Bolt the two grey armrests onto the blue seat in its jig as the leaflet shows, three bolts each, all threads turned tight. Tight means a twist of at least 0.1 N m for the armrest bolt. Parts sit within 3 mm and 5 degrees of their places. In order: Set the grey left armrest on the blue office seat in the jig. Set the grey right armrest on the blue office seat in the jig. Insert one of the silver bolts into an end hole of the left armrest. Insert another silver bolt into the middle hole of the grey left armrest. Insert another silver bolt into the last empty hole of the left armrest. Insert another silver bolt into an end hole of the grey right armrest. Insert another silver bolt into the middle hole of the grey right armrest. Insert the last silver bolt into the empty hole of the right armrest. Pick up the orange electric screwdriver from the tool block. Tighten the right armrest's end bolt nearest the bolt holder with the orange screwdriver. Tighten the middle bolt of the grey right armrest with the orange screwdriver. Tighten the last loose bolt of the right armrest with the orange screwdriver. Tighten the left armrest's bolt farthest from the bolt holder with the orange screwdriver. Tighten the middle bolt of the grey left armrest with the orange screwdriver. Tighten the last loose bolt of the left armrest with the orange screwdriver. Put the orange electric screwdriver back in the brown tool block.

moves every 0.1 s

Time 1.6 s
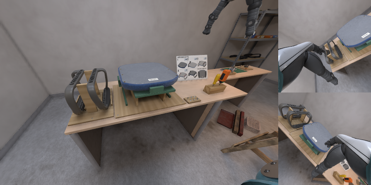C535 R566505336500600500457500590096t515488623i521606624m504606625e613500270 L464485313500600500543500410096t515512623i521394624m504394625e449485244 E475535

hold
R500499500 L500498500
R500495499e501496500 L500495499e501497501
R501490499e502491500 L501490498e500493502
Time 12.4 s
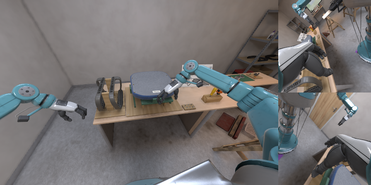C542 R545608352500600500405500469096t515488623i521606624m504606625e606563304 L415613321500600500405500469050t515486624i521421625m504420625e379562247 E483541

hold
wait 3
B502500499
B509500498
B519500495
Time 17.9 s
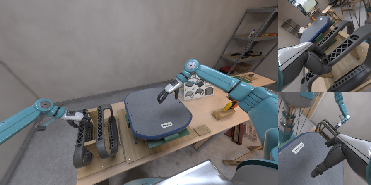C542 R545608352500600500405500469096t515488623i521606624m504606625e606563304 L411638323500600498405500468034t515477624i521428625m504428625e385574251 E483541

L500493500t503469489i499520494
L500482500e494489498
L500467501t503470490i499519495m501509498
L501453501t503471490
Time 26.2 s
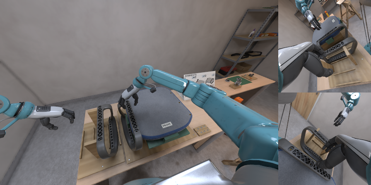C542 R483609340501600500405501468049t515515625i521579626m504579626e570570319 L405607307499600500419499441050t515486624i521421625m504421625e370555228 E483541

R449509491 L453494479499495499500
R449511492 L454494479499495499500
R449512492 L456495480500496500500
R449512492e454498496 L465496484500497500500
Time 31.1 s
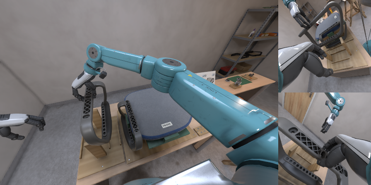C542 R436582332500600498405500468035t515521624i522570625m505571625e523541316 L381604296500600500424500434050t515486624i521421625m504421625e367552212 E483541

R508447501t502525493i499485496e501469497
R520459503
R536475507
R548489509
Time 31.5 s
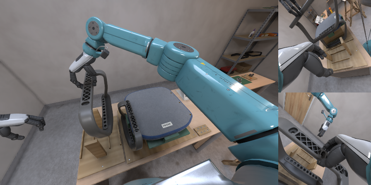C542 R442565333500600498405500468035t515521624i522570625m505571625e530532318 L382604296500600500425500434050t515486624i521421625m504421625e368551212 E483541

R553497510
R553500509500501499500
R552502509
R552502509500500499500e547503503
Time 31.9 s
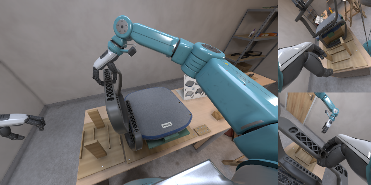C542 R466565338500600499405500469035t515521624i522570625m505571625e552535324 L381604296500600500424500434050t515486624i521421625m504421625e367551212 E483541

R553502509e545502500 Le500498499
R553501509500500498500e543505497
R552501509e541505494
R551502509e539504492 L500501499
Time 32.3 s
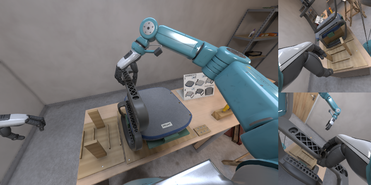C542 R489567342501600499405501469035t515521624i522570625m505571625e571537323 L381604296500600500424500434050t515486624i521421625m504421625e367551212 E483541

R551501509501500499500e538503490
R552501509e536503489
R552501509e533503487
R552501509500500498500e530502487
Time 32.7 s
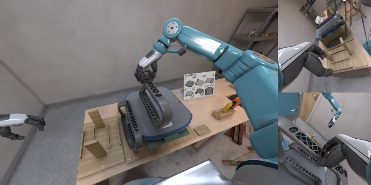C542 R511567346501600500405501469035t515521624i522570625m505571625e588539318 L381604296500600500424500434050t515486624i521421625m504421625e367551212 E483541

R551501509e528501486
R551501509
R551500509
R551500509
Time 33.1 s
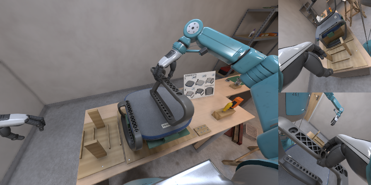C542 R531569350502600500405502469035t515521624i522570625m505571625e600540311 L381604296500600500424500434050t515486624i521421625m504421625e367551212 E483541

R552501509
R551501509501500498500e517497487
R549500509e514496489
R542500507e510498492
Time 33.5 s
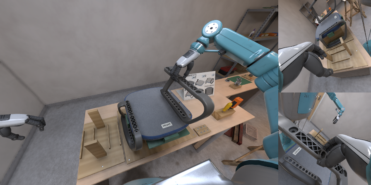C542 R555570355502600501405502469035t515521624i522570625m505571625e607541306 L381604296500600500424500434050t515486624i521421625m504421625e367551212 E483541

R532500505e505500494
R518499504t503524493e502499497
R507498502e500499499
R501498500e499498498
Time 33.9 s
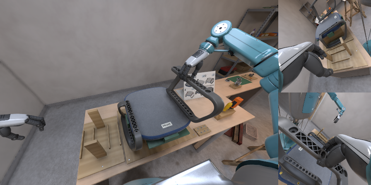C542 R565570357502600501405502469035t516521624i522570625m505570625e608541304 L381604296500600500424500434050t515486624i521421625m504421625e367551212 E483541

hold
hold
R500498500500501499500
hold
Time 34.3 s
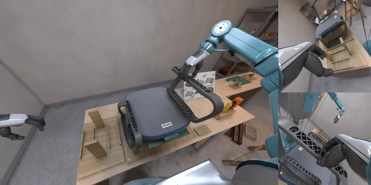C542 R565570357503600501405503469035t517521624i522570625m505570625e609540304 L381604296500600500424500434050t515486624i521421625m504421625e367551212 E483541

R499498499501500499500
hold
hold
B500496500
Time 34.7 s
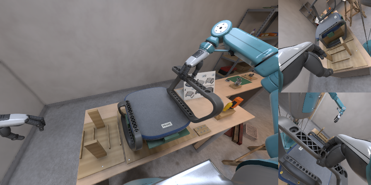C542 R565570357503600501405503469035t517521624i522570625m505570625e609540304 L381604296500600500424500434050t515486624i521421625m504421625e367551212 E483541

B501484501
B503469502
B504456503
B504448504
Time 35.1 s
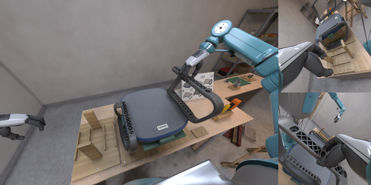C542 R565570357503600501405503469035t517521624i522570625m505570625e610540304 L382604296500600500424500434050t515486624i521421625m504421625e368551212 E483541

B504446504
R499497499500500499500 B504451504
B504462503
B503477502
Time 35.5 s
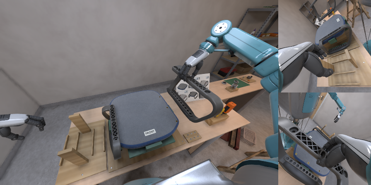C542 R565571357503600501405503469035t517521624i522570625m505570625e609540305 L381603296500600500425500434050t515486624i521421625m504421625e368551212 E483541

hold
hold
Rt501524493i499486496
hold
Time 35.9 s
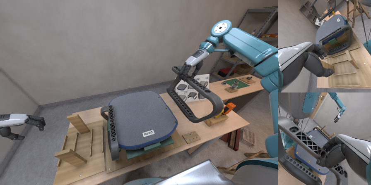C542 R565570357504600501405504469035t517521624i522570625m505570625e609540304 L382604296500600500424500434050t515486624i521421625m504421625e368551212 E483541

hold
hold
hold
hold
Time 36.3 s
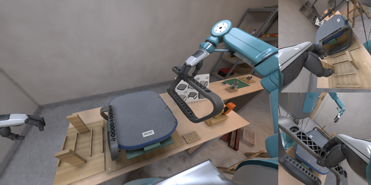C542 R565570357503600501405503469035t516521624i521570625m505570625e609540304 L381604296500600500425500434050t515486624i521421625m504421625e367551212 E483541

hold
hold
R500509502
R498521504t501525493i499485496
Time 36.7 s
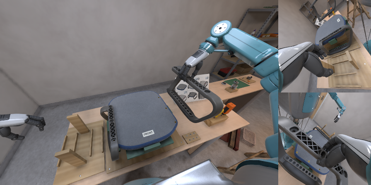C542 R565572357503600501405503469035t516521624i521570625m505570625e608541304 L381604296500600500424500434050t515486624i521421625m504421625e367551212 E483541

R497534507
R497543509501500498500
R498548510
R497548510
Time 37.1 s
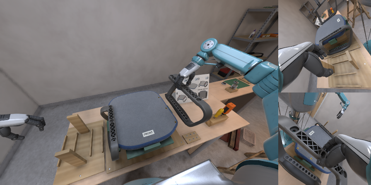C542 R564590361505600501405505470035t516521624i521570625m504570625e607547305 L381604296500600500424500434050t515486624i521421625m504421625e367551212 E483541

R496548510e491514507
R496548510501500498500e488515509
R492546507e488515508
R486543503e488516507
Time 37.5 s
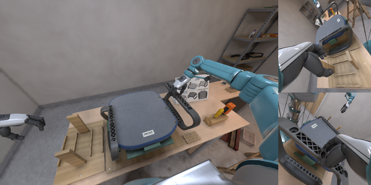C542 R562612365506600501405506469035t516521624i521570625m504570625e602554309 L381604296500600500424500434050t515486624i521421625m504421625e367551212 E483541

R478535497e490514506
R473529493e492513504
R477526493e493511503
R487525495e494510502
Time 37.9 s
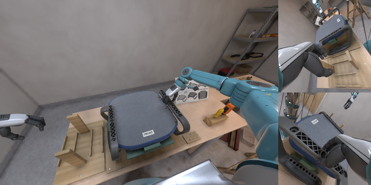C542 R552626363506600502405506469035t516521624i521570625m504570625e598560310 L381604296500600500424500434050t515486624i521421625m504421625e367551212 E483541

R494523498e493510503
R499519499e494509503
R500510499e497504502
hold
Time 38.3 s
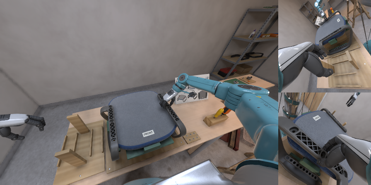C542 R551635362506600502405506469035t516521624i521570625m504570625e596564311 L381604296500600500424500434050t515486624i521421625m504421625e367551212 E483541

hold
hold
hold
hold
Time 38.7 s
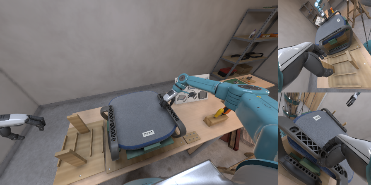C542 R551635362506600502405506469035t516521624i521570625m504570625e596564311 L381604296500600500424500434050t515486624i521421625m504421625e367551212 E483541

R499500501
R498503501500499500500t500525493
R498504501
R498503501
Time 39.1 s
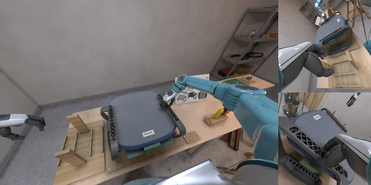C542 R550637363505600502405505469035t515521624i521570625m504570626e594565311 L381604296500600500424500434050t515486624i521421625m504421625e367551212 E483541

R499502500
R500502500
R500500500
hold
